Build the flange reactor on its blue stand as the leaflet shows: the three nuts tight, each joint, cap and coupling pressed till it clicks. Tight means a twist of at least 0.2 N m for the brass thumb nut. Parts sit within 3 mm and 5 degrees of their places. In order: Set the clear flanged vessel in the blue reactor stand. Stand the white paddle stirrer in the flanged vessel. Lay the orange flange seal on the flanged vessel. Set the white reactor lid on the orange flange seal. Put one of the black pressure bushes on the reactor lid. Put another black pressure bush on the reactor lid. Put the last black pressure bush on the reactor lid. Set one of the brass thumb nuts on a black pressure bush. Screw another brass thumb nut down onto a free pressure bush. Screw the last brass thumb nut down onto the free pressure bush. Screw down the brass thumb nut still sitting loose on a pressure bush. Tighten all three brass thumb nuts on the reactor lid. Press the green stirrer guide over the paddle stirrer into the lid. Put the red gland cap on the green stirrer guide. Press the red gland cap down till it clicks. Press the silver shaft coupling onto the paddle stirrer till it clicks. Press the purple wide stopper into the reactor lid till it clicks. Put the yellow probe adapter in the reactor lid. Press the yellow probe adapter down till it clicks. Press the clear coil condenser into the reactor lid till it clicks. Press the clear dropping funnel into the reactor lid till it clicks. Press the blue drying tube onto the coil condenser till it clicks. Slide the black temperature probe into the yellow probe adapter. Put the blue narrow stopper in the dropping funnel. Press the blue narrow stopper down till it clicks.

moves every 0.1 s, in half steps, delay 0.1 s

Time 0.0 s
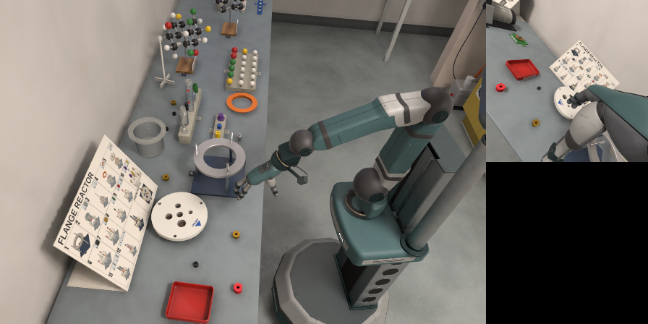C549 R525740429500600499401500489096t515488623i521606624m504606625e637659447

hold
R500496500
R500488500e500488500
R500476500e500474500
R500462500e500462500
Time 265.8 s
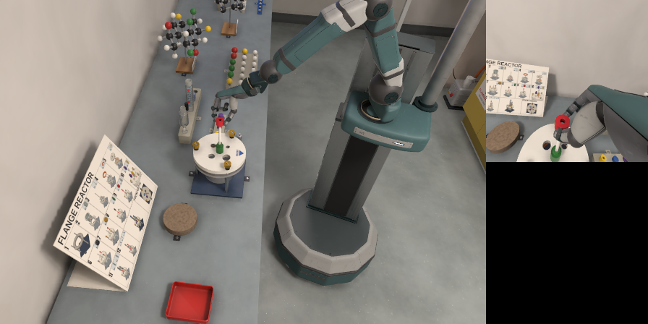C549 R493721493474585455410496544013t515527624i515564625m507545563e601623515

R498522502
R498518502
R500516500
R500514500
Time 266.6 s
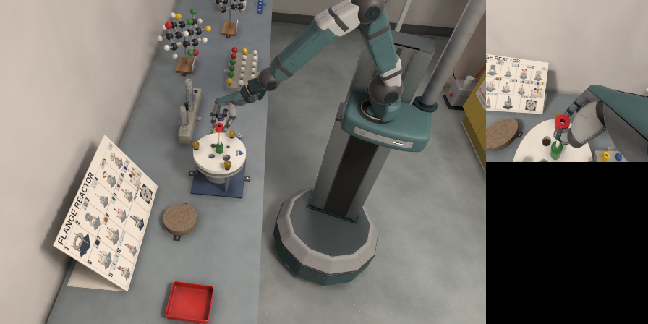C549 R493728493474585455411496545013t515527624i515564625m507545563e597625515

hold
hold
R500522500
R500546500
R500564500498500498500
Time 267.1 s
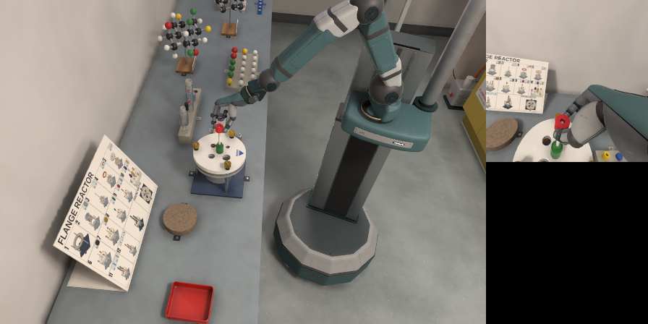C549 R493732493474585455411496545013t515526624i515563625m507545562e595627514

R498568500
R500560500500500500500
R500550502
R500536502
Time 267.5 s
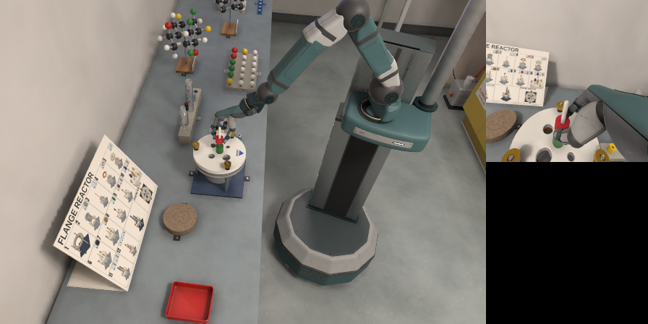C549 R493744493474585455411497545013t515526624i515563625m507545562e587632513

R500526502
R498516502
hold
hold
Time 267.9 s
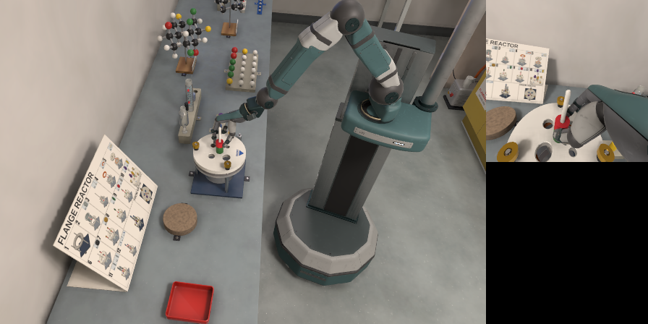C549 R493747493474585455411497545013t516525624i515562625m507545562e585634513

Rt499509498i501493498
Rt500503500i501498500
Rt500499500i500501500
Rt500497500i500503500
Rt500496500i500505500
R500500500
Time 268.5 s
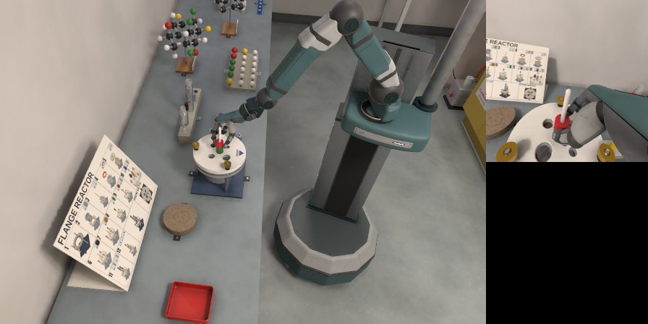C549 R493748493474585455411497545017t516522625i515564625m507545562e584634513

Rt500498500i500503500
Rt500501500i500504500m500499505
Rm500499506
Rm499500506
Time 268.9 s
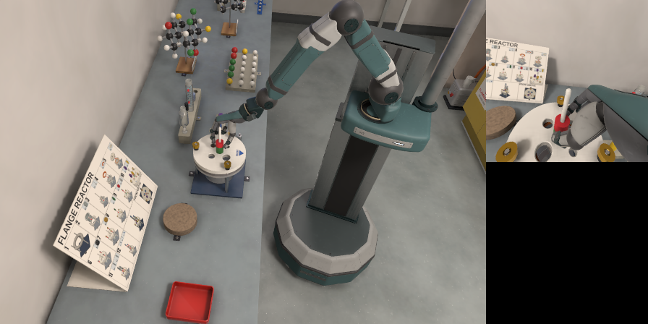C549 R493748493474585455411497545021t516521625i516570625m507544565e584634513

R500498500m499500506
R500490500m500500506
R500480500m500500502
R500474500m500500502
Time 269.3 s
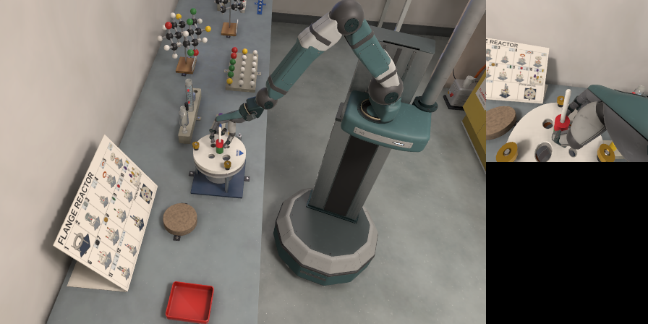C549 R493747493474585455411497545021t516522625i516571625m506543573e586633513

R500476500t499501500
R500484500
Rm500500501
hold
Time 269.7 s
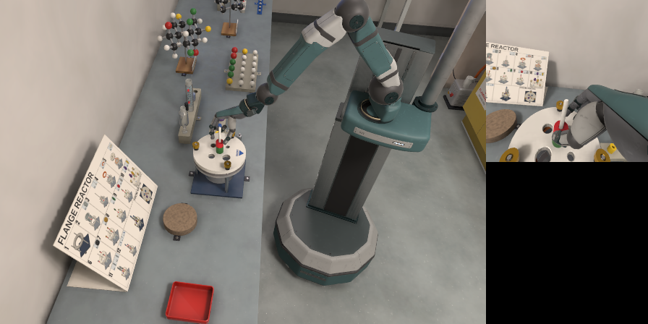C549 R493742493474585455411497545020t515522625i516571625m506543574e588631514

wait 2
Rt500507500i499494500
Rt500513500i500488500
Rt500513500i500488500
Rt501507498i501493498
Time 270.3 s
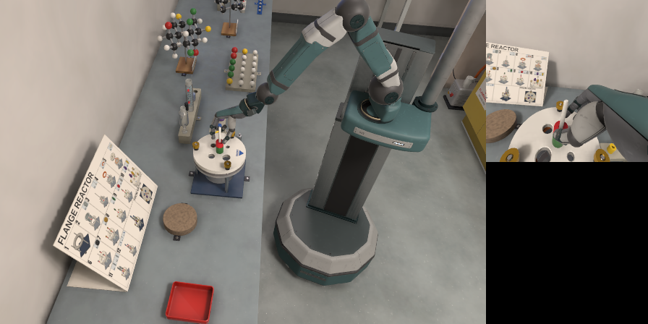C549 R493742493474585455411497545009t515530625i515564626m506543574e588631514

Rt502524491i504478491m500500498
Rt505539479i508466480m500500497
Rt507549468i509461471m500500497
Rt508550466i509462470m500500497
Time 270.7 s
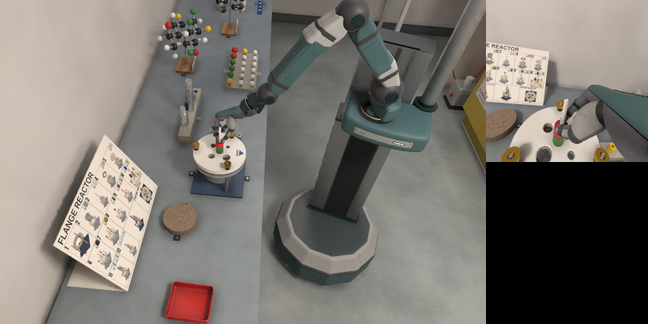C549 R493743493475585455411497545000t516534624i517553622m506543572e588631513

R498502502t508551465i510462470m500500497
R496510501t508549468i509463473m500500497
R496518501t507544473i508467477m500500497
R496526499t505540478i506471482m500500497
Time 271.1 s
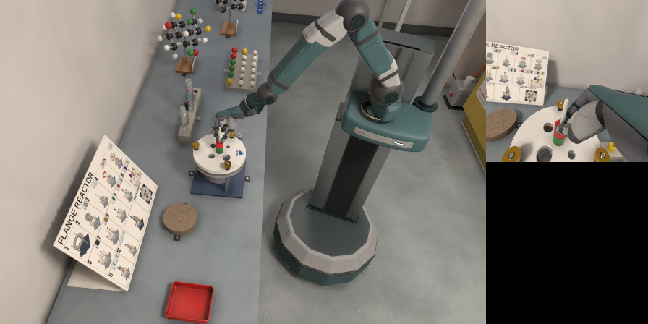C549 R493743493475585454411498545000t516535624i517552622m506544568e587632513

R494534499t504535483i505475486m500500497
R494540497t503532485i504479489m500500497
R492544497t502526489i503485493m500500497
R492546497t501522492i502488495
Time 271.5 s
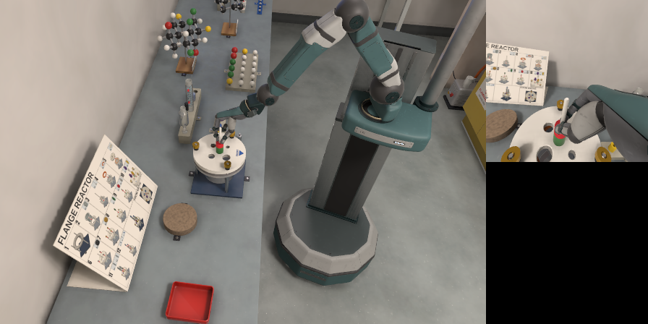C549 R493743493474585454411497545000t517534624i517552622m507544565e586632513

R492546497t501526490i503485494m500501498
Rt502532486i504480490
Rt503537482i505476486
R492542497t502530487i504480490
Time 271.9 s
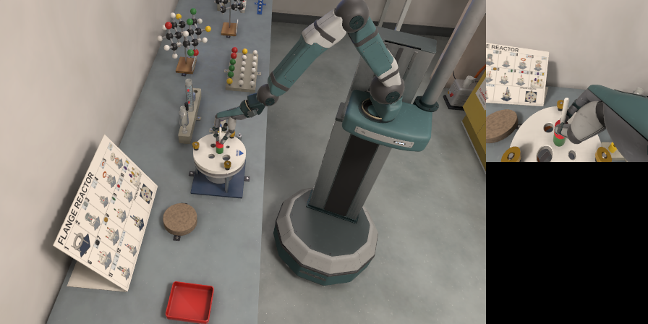C549 R493743493474585454411497545000t517533624i517552622m507545563e586632513

R494526499t500511497i501493497
R497510504t500499500i500501500
R497506504t501496500i500503500
Rt501494500i500504500
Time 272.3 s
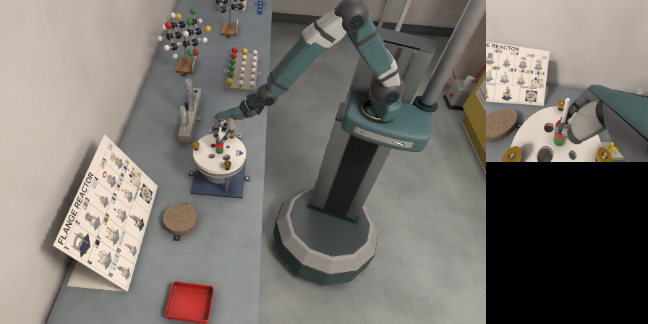C549 R493743492475585454411498545001t516533624i517553622m507545563e587632513

Rt500486500i499516502m500501504
R499506504t498485500i498521503m500499504
Rt497485501i498523503m500499508
R499506504t498497501i498511502m500500506
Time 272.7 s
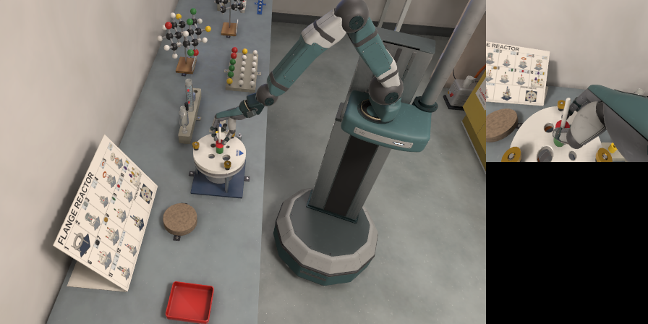C549 R493744493475585455411497545022t516521624i516570624m507544566e587632513

R500516502t499503500i499499500m500500506
R500528502t500505500i500494500m500500504
R500522498
R500510500
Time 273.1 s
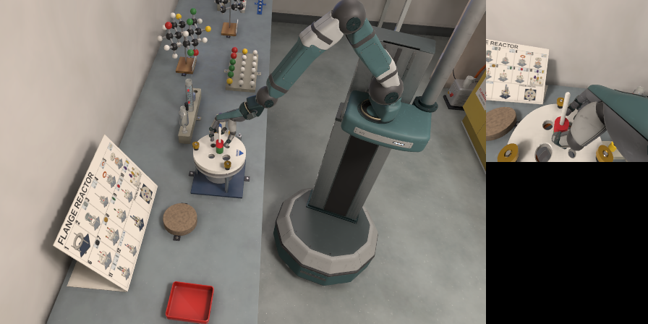C549 R493748493474585455411497545022t515521624i515573625m507544573e584634513

hold
R500500500
Rt500504500i500496500
hold
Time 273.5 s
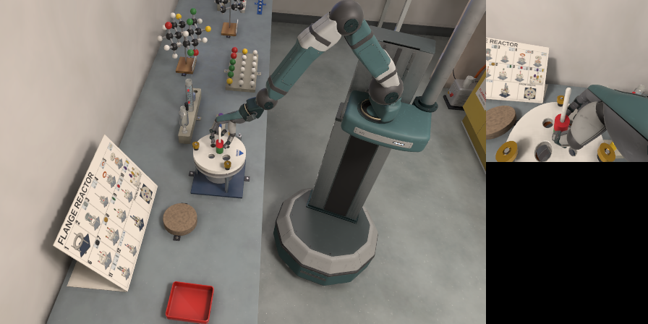C549 R493748493474585455411497545021t515522624i515571625m507544574e584634513

Rt500499500i500495500
Ri500495500
Ri500495500
Ri500495500
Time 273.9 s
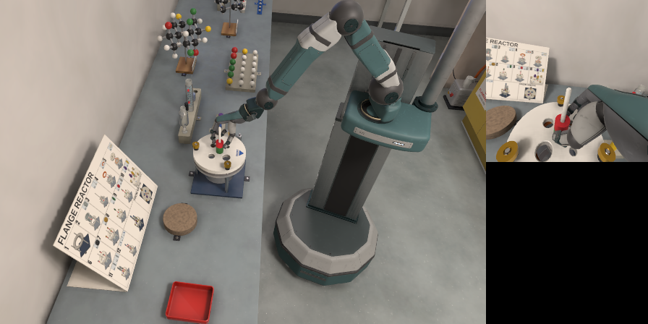C549 R493748493474585455411497545018t515522624i515565625m507544574e584634513

Ri500495500
Ri500495500
Rt500504499i500497499
Rt501508499i501494498m500500498
Rt500509498i501493497m500500497
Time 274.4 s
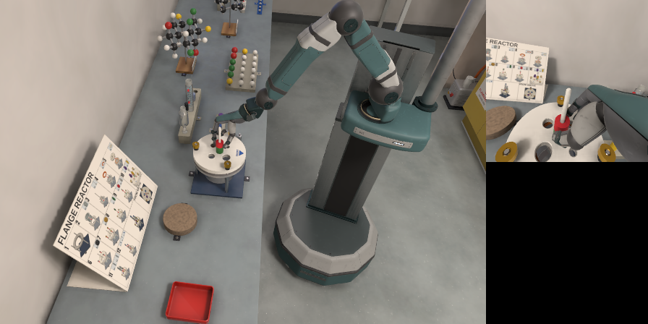C549 R493748493474585455411497545015t515523624i515562625m507544574e584634513

R500492500i501492498
R500486500t500508499m500500497
Rt501508499m500500497
Rm500500497
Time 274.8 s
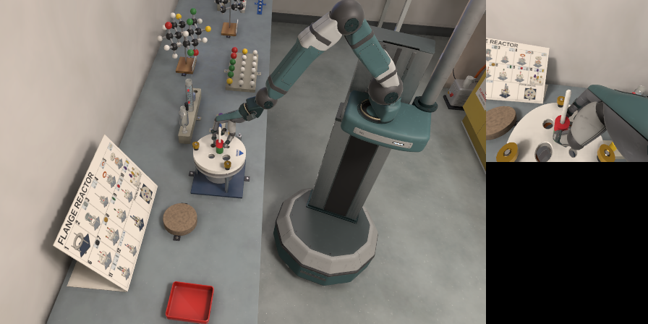C549 R493747493474585455411497545015t514523624i515561626m507544570e585634513

R500494500
Rm500500497
Rt501506499i501494498
Rt500502500i500498500m499500500
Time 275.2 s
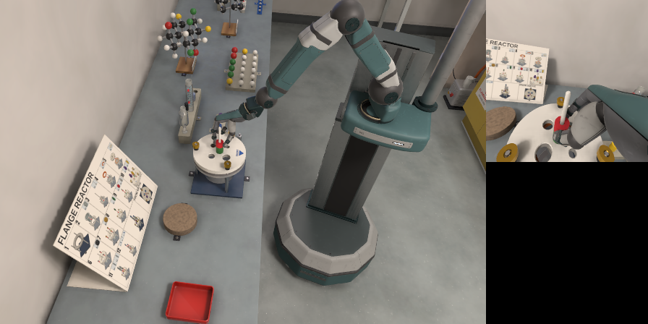C549 R493747493474585455411497545015t514523624i515561626m507544566e585633513

R502490500t500499500i500501500m500500502
R502472500t500497500i499503500
R502454500t501495500i500505500
R500438498t501495500i500511500m500500502
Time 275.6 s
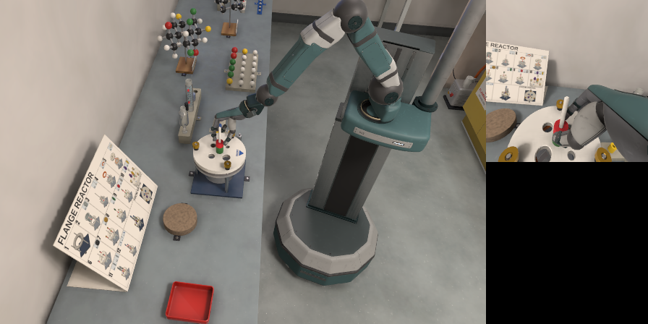C549 R493741493474585455411497545019t514520625i515564626m507544568e588631514

R500428498t501500500i500508500m500499504
R500424498t500503500
R502426500t500504500m499499503
R503444505m499500502
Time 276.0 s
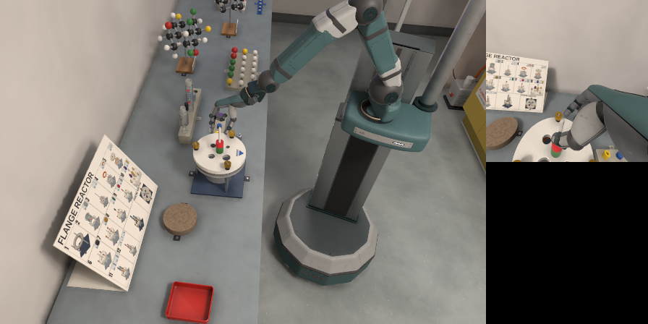C549 R493726493474585455411497545022t515520625i515572626m507543572e598625515

R506468513504498499500
R510504526509496497500m500500501
R514530541514496498500m500500501
R520552556519494497500
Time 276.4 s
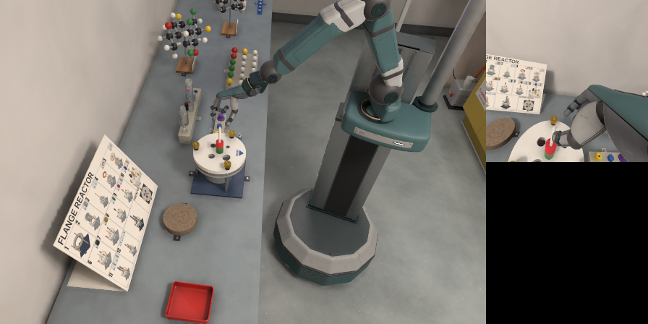C549 R495725498476588459410495543021t515521625i515572626m506543574e601623516

R524560566521492497500
R528566573523492495500
R528568573523492495500
R526568573521494493500
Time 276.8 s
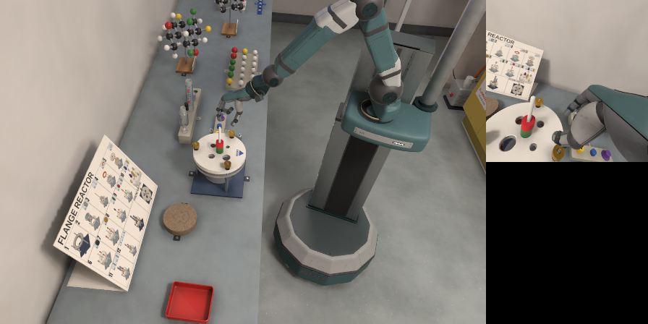C549 R500738513480594472407491537021t515521625i515572626m506543574e596626520

R526570571521494493500
R526572571521492493500
R526574569519492493500
R524576568519494493500
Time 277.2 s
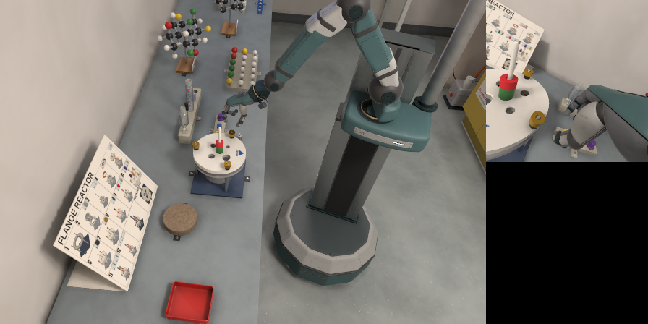C549 R506754527486598486405491530021t515521625i515572626m506543574e588631525

R524578568517494492500
R524576566517494492500
R523570562517494492500
R519556551513494494500
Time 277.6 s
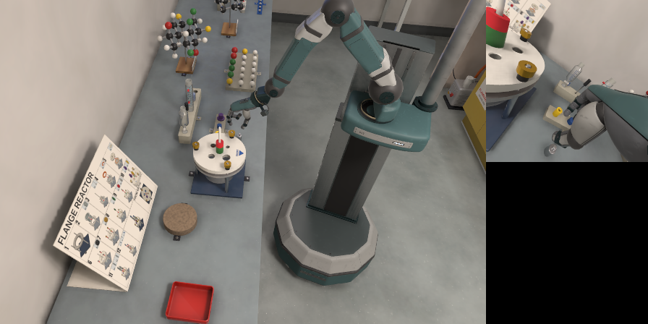C549 R511769541492600497403493525021t515521625i515572626m506543574e580639531

R513538536509496495500
R507520519
hold
hold
